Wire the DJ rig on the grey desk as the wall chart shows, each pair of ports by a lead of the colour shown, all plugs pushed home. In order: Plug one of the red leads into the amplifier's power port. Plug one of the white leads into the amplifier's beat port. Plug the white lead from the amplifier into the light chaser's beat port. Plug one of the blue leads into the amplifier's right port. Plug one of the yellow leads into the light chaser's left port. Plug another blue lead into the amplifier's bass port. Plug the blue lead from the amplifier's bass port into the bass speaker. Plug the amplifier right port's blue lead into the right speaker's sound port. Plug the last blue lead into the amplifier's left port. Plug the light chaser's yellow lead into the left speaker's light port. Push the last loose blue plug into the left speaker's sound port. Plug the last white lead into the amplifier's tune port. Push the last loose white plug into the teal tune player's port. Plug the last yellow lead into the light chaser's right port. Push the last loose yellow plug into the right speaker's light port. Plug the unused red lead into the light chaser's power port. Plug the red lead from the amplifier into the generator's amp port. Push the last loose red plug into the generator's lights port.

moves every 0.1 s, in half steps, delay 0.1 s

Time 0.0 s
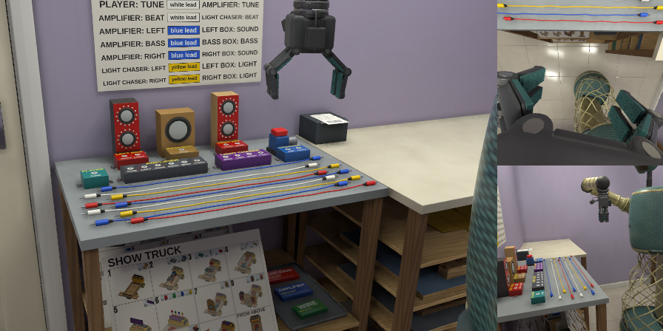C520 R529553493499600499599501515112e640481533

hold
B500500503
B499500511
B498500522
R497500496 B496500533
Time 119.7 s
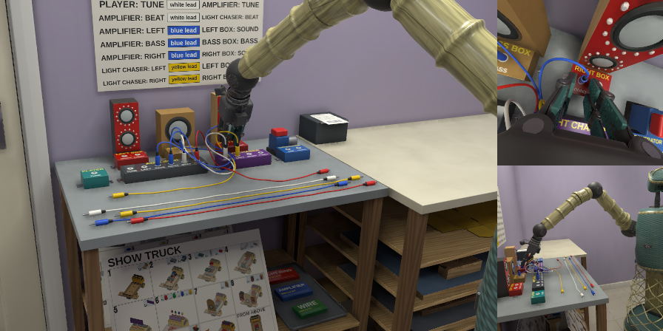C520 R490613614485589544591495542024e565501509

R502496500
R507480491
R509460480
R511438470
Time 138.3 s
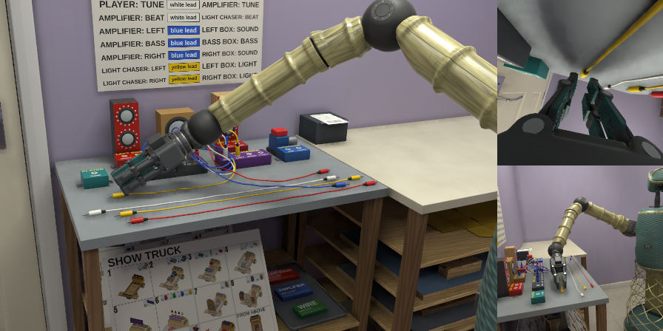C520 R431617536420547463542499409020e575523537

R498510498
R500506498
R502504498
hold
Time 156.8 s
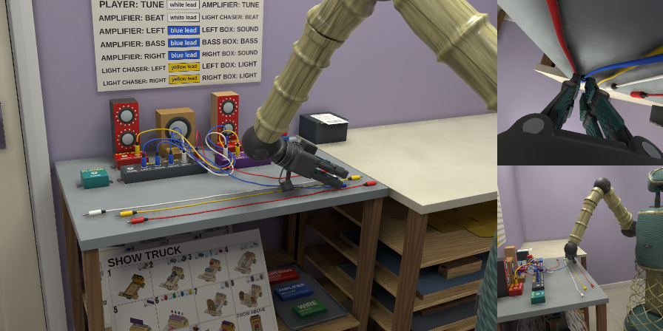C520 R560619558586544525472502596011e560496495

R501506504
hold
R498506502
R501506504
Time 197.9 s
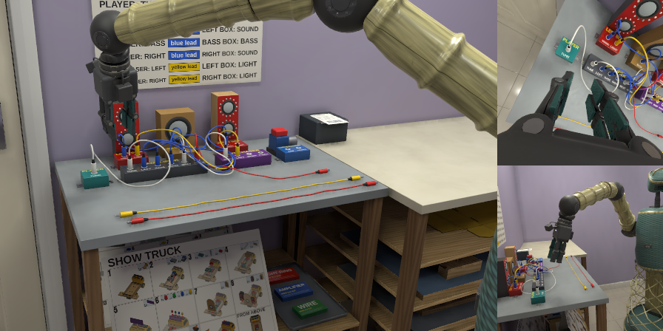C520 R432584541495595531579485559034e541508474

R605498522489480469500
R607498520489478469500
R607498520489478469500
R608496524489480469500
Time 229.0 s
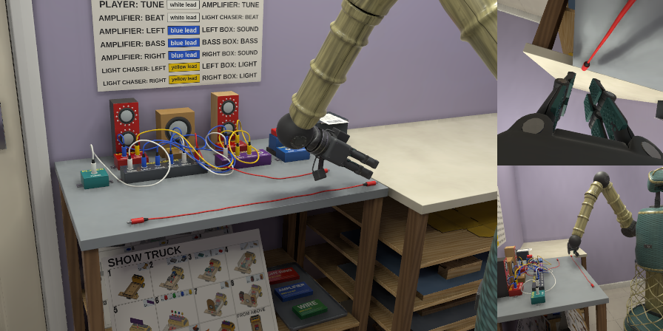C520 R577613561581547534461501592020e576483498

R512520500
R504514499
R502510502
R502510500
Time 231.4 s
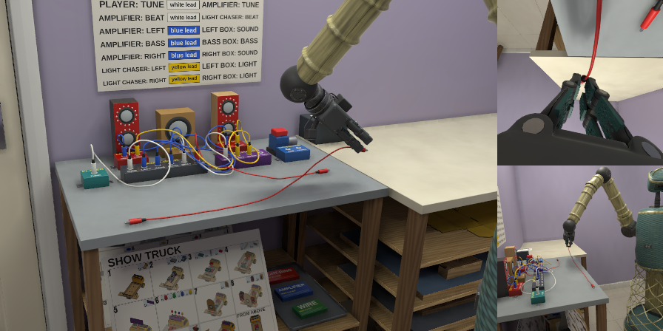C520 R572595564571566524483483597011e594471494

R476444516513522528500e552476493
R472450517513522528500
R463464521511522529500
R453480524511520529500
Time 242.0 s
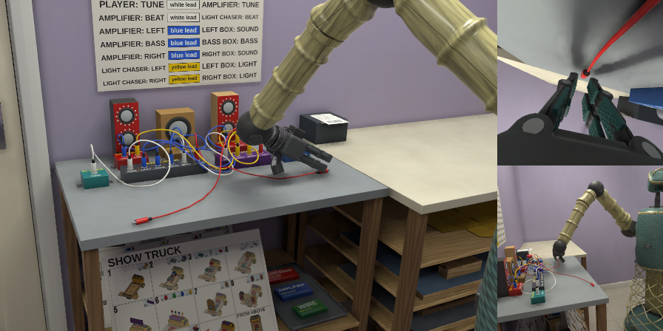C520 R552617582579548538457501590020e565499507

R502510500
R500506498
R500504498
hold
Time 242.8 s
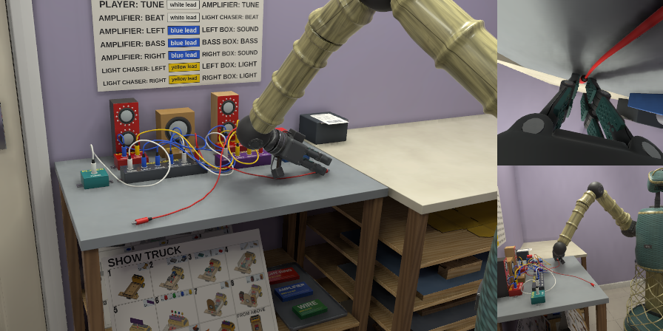C520 R552620583580548537457501590012e564501507

R500504498498500500494
R500504498498500500495
hold
hold
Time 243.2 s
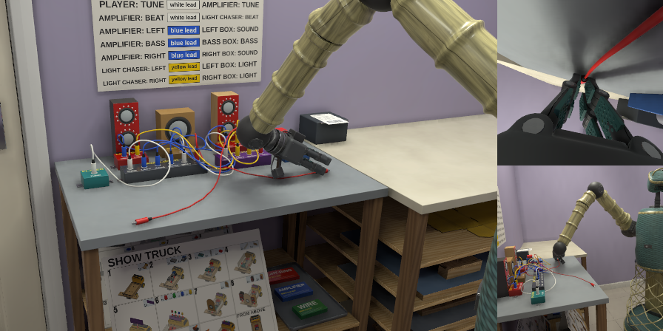C520 R552620583579548538457501590010e564501507

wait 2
R495486497
R491470493501502504500
R491454495504510513500e528468497
R494450499508518521500e541462503
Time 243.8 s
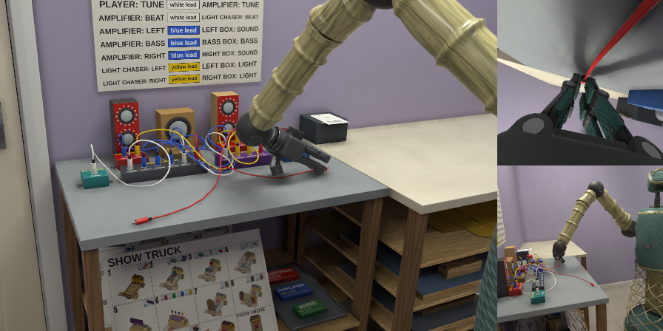C520 R551617582579549537457501590010e565499506

R495454505509520527500
R495460507511522529500
R493460507511522529500
R493460509511522527500
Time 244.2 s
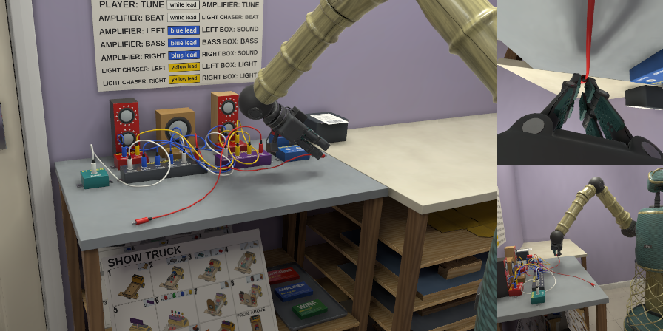C520 R550607583574561530472488595010e574491506

R498462513511522527500
R498464513509522529500
R496464511509522529500
R495464509511520529500
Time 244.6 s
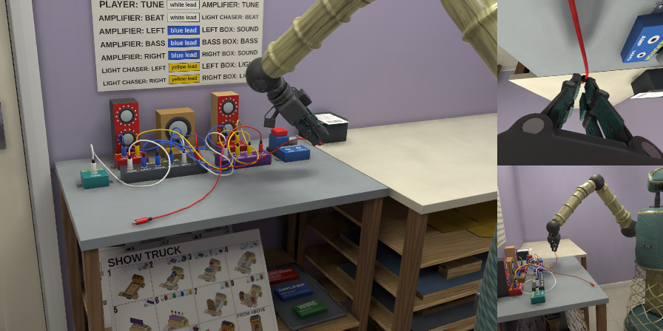C520 R549599585564573523492476597010e583484507

R493464509511520527500e547472500
R495464509511522529500e549474502
R498464513511522529500
R496464511509522529500
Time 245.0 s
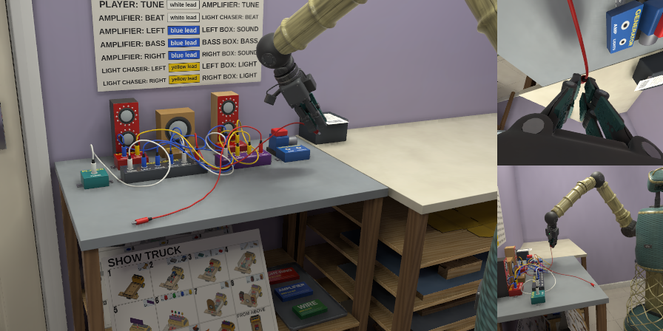C520 R548591588551584520513469594010e593478507

R493466509509522527500
R492468512511520527500
R489474516511520529500
R489478518511520529500
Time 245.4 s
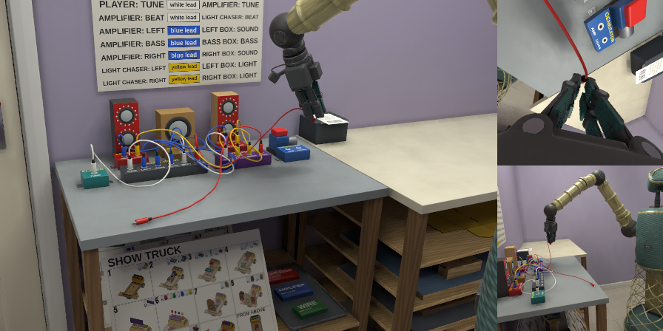C520 R546584590536591519535468588010e602473506

R485486521511522529500
R481494521511522529500
R480500524511520529500
R482504523511520529500
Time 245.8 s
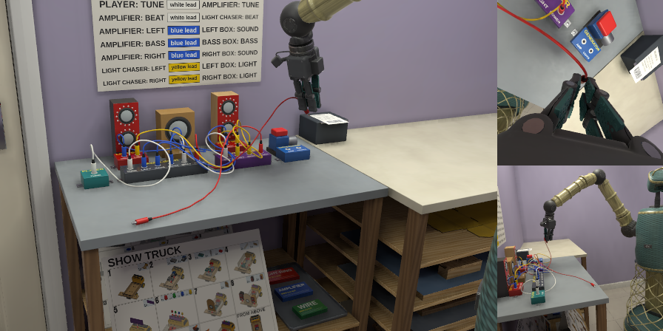C520 R543581595519596522556471578010e607471505

R486510523511522529500e519498507
R485518519511520529500
R487526517511520529500
R489530516511522529500
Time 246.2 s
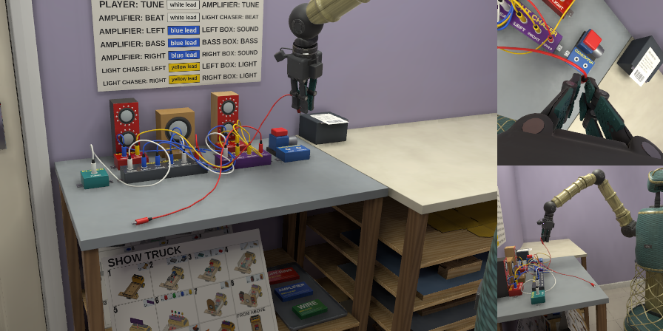C520 R539584600503596528573479565010e611471507

R492532512511520529500
R494534511511520529500
R494536513511520527500
R493540515510518525500
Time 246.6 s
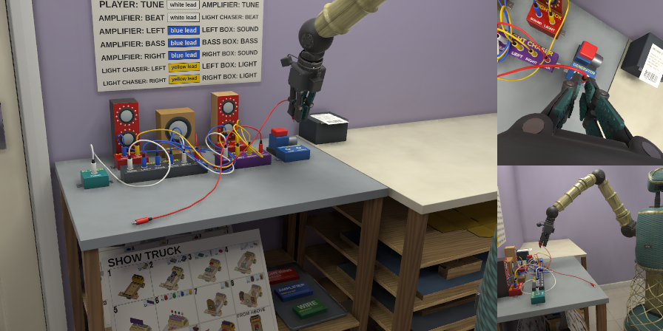C520 R537591603488593536586491551010e610471506

R491538516507512517500
R492532514503506508500
R495518509
R498506502
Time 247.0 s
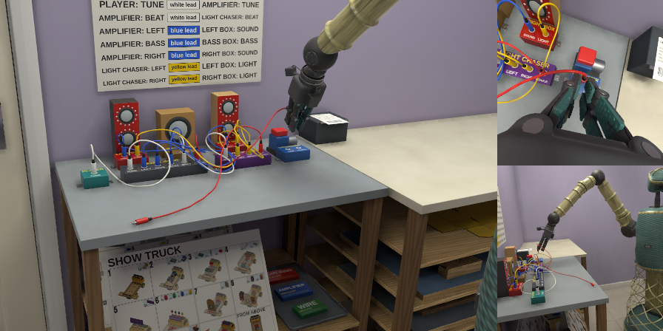C520 R535599607480589542591500542010e605473507

R499498496
R499498496
hold
hold
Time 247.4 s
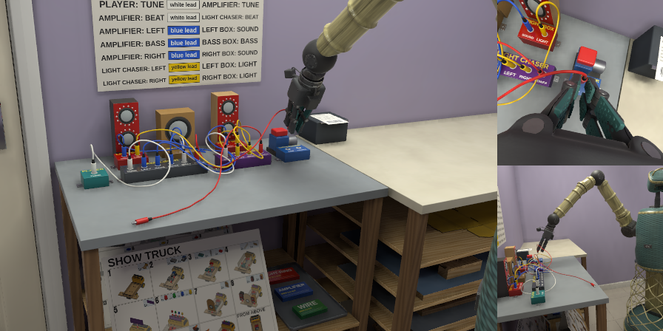C520 R535599607480589542591500542010e604473507

R500518498498500502500
R500536498
R498546500498500502500
R498542500
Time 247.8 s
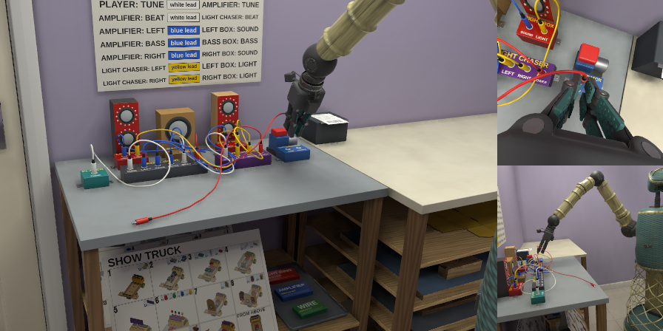C520 R535603607480589541591501542010e603475509

R502532500500500502500
R502522498
R502516498
R498510498
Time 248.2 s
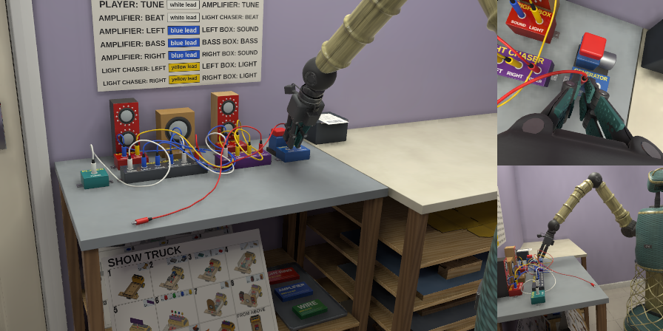C520 R535611607479589541591503542010e601478512

R498508498
R498510498
hold
R498506498498498500500
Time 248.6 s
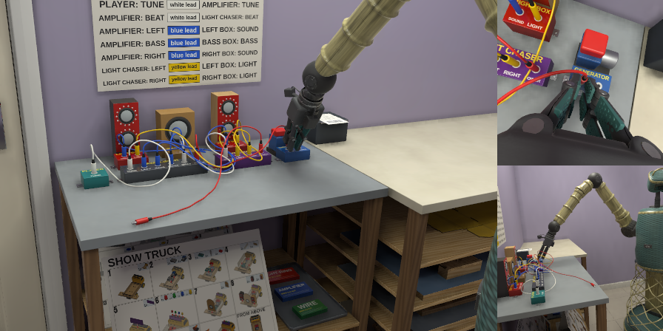C520 R535613607479588542591502542010e599479512

hold
hold
R498510498
R498514498
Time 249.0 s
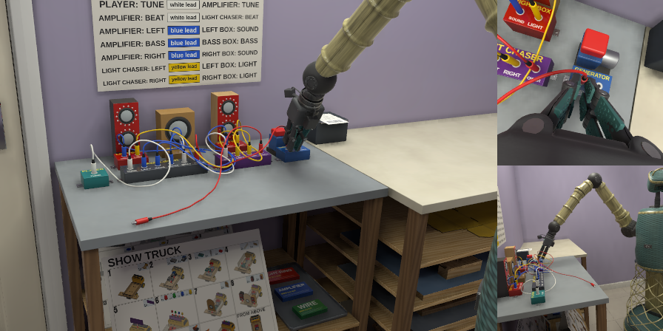C520 R535613607478588542591503542011e600479512

R498522498
R498528498
hold
hold
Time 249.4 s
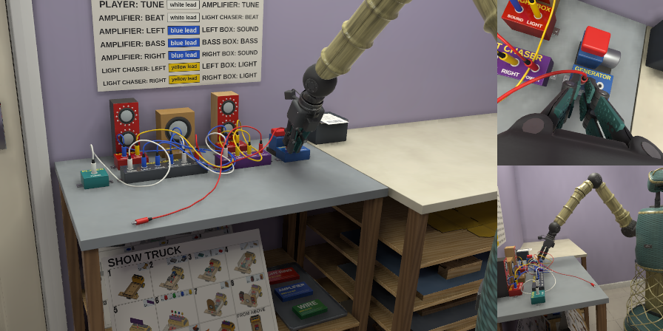C520 R535615607478588542591502542011e598480513

R498506498
R498498498
R498496498
hold
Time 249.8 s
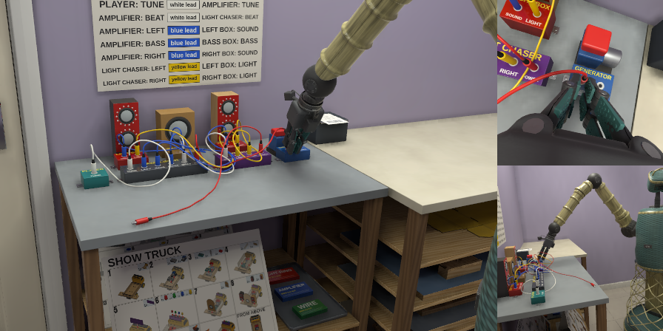C520 R535615607478588541591502542011e599479513

R498496498
R500496498
R500498498
R500508500
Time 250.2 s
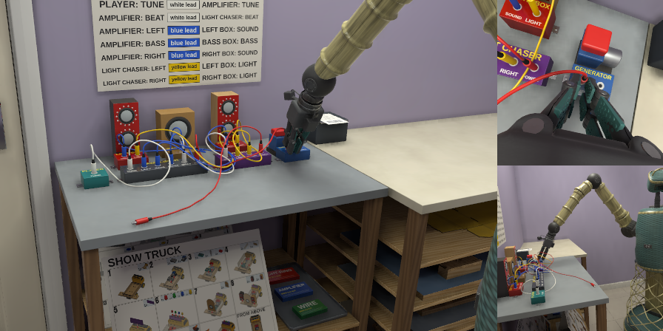C520 R535615607479589541591503542011e599479513

R500518500
R500520500
R500518500
R500510500
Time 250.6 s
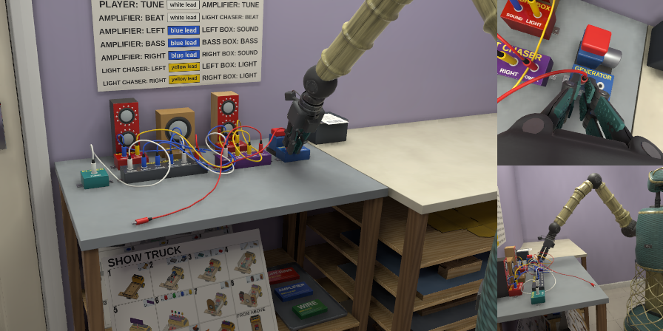C520 R535615607477588542591503542011e598480513

R500502500
R500500500
hold
hold
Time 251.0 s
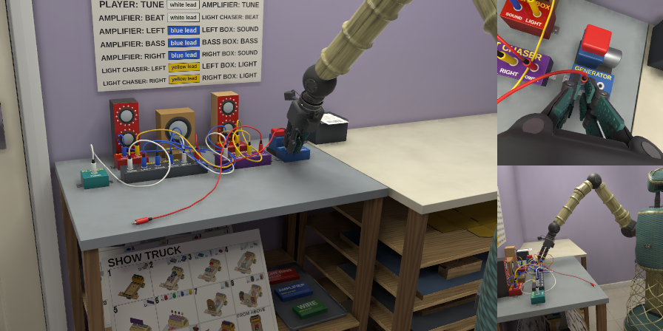C520 R535615607478589541591503542011e599480513

R500500500500500500513
hold
hold
hold
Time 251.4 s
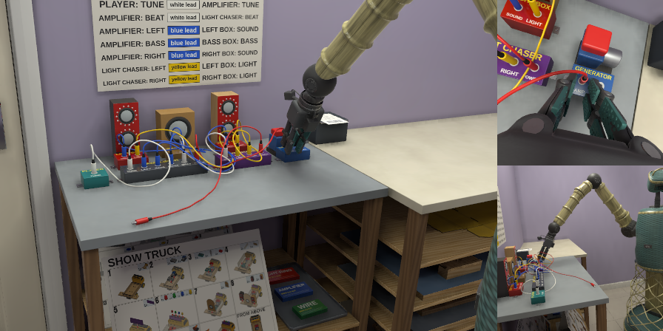C520 R535615607478589541591503542024e600479513

R503490495
R507472485
R512446474498502500500
R514424465494506501500e553458468
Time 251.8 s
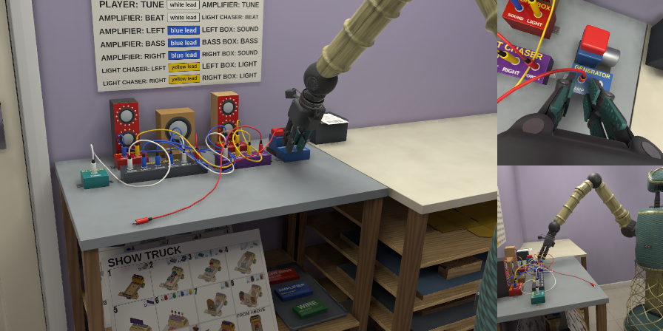C520 R536612606478589541591503542024e601478512

R515414457486510502500e573458475
R513410455475516506500e582464482
R495414450469520507510e569474488
R467428439467520508500
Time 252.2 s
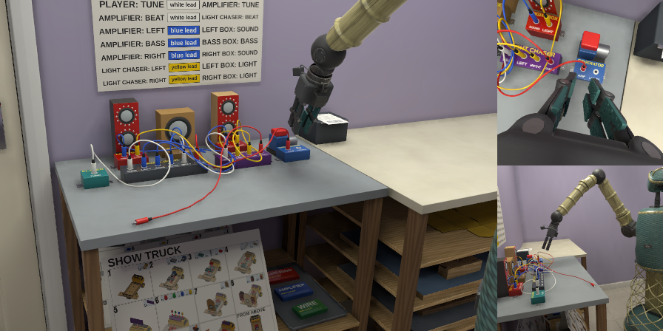C520 R539595597479592533593509535024e615469506

R443452431467520508500
R433474430467520508500
R431488429467520508500
R429496427467522510500
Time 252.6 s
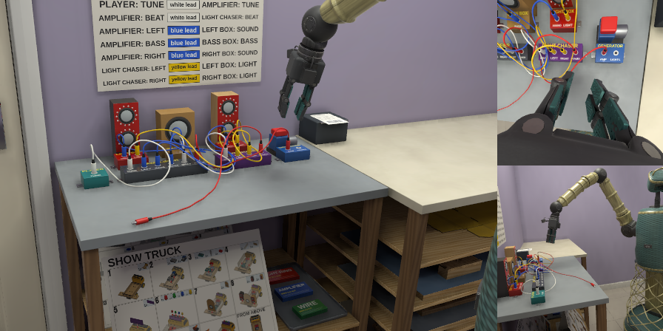C520 R529583583477596514596520517034e619467504

R426498425467522510500
R426498425465520510500
R426498425465520510500
R429500427467520510500e486518523
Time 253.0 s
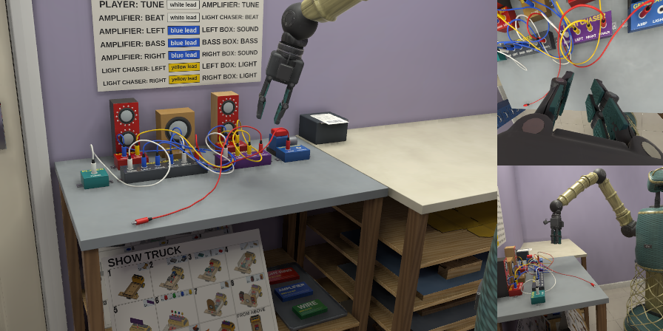C520 R514582567472596495596528495034e614469505

R429500427467520510500
R431500429465520510500
R431500429467520510500
R431500431467522510500
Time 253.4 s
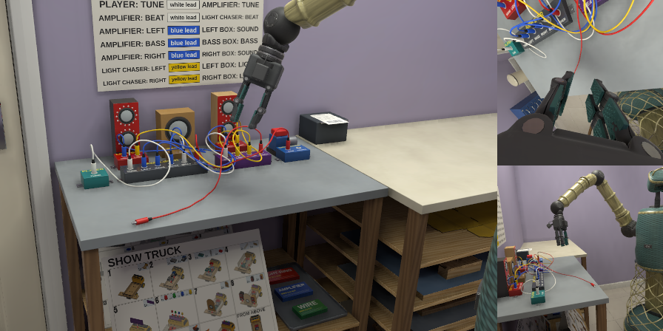C520 R499582551464591477592529474034e610472509

R431500429467522510500
R431500429467520510500
R431500431465520510500
R434502432465522510500
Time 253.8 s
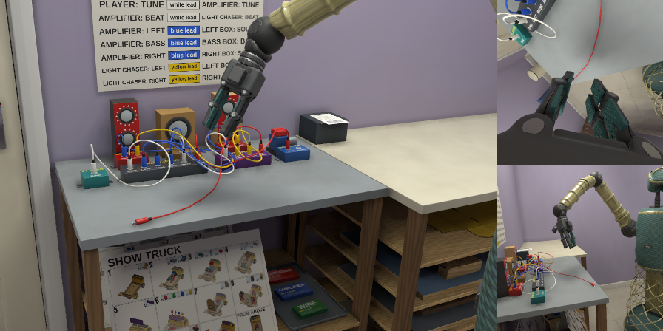C520 R484581536455581463585526453034e606476512

R434506434468522512500
R435514432468522512500
R440530437467522510500
R448556448467520510500
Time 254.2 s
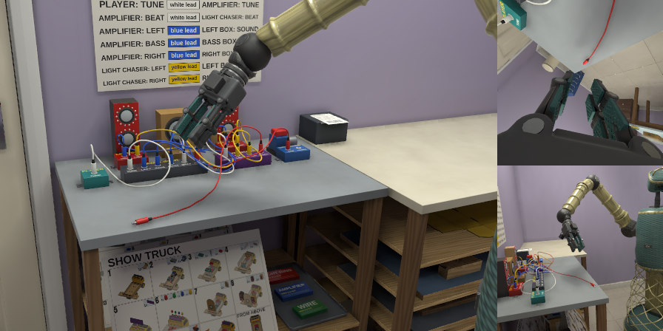C520 R470583521443568453574517435034e602482518

R458574458467520510500
R464578466469520509500
R470572469475516508500
R475564472483510505500
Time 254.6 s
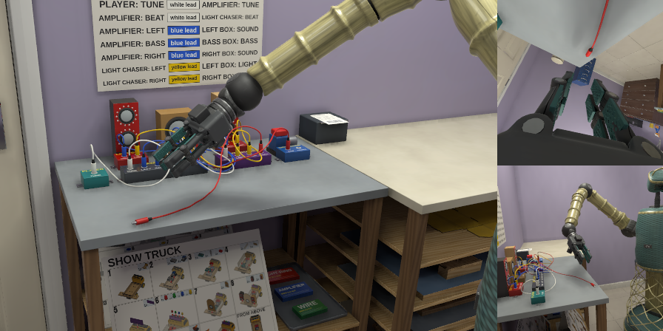C520 R461597512433553448563504422034e598498533

R482554477490506504500
R487542482
R492526489
hold
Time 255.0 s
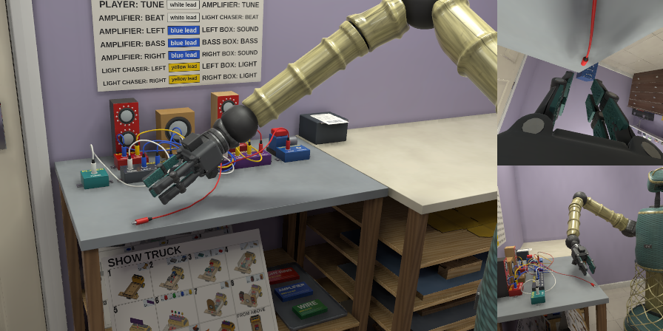C520 R456608507429547448559499419034e595512542

R499502496
R499500496
hold
hold
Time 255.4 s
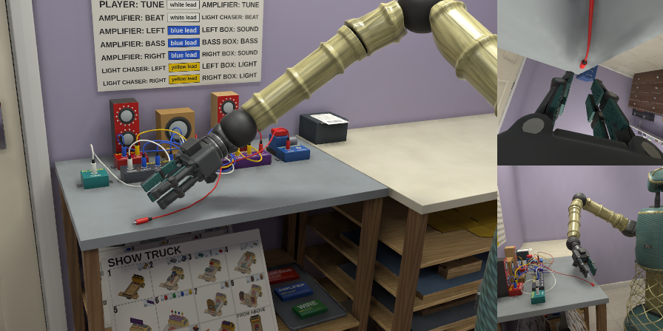C520 R456610506429547448559499419034e595514543

R489512494500500500486
R478524488
R474530488
R480526491
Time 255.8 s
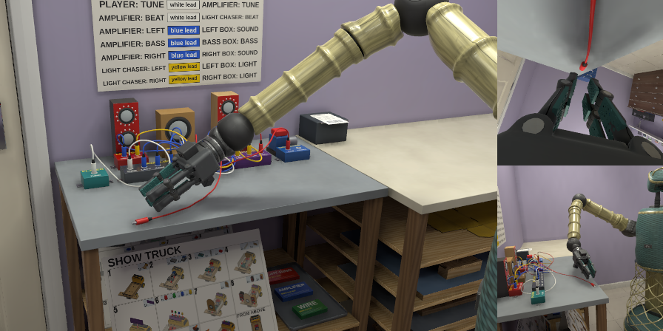C520 R453612505429547448559499419020e592516543

R491518493
R497514496
R498510498
R500510498
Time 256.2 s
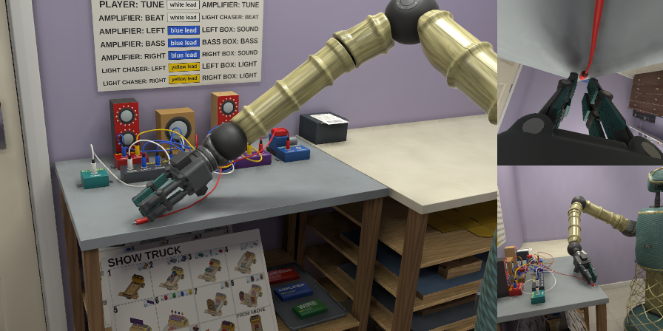C520 R451617504429547448559499419020e588520544

R500508498
R500506500
hold
hold
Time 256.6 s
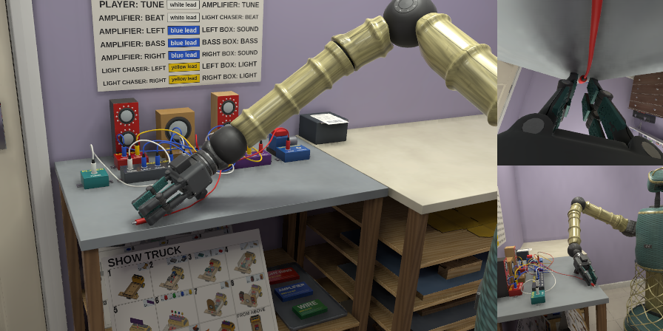C520 R451619503429547448559499419020e588521544

R500502500500500500490
R502502502500500498490
R502502500500500498491
R500502498500500500494
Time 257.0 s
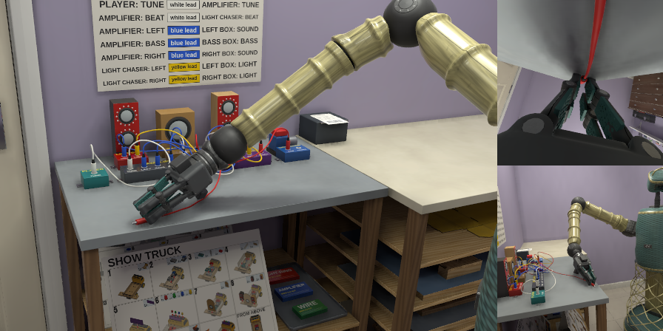C520 R451619504429547448559499419011e588521544

R500502498500500500494
R500500500500500500495
R500500498
hold
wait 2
